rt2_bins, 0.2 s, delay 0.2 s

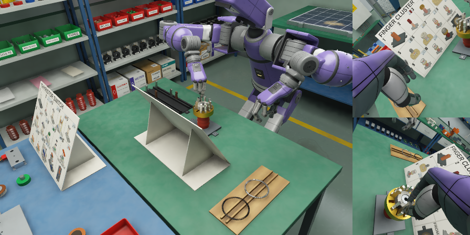R 447 -21 172, 0 1 -100, 50 86 1, 2, tips 15 34 124, 16 58 126, 6 45 62, -10 42 56. L 439 305 204, 1 0 -100, -90 43 -1, 33, tips 15 -22 124, 24 -71 125, 6 -71 125, -10 -40 66. Base. Camera 1175 740 794, -49 -65 -58, -76 64 -7

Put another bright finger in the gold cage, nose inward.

0 128 128 125 128 128 128 255 128 128 128 128 128 128 128 128 128 128 128 128 128 128 128 128 128 128 166 128 128 128 128 128 128 128 128 128 128 128 128 128 128 128
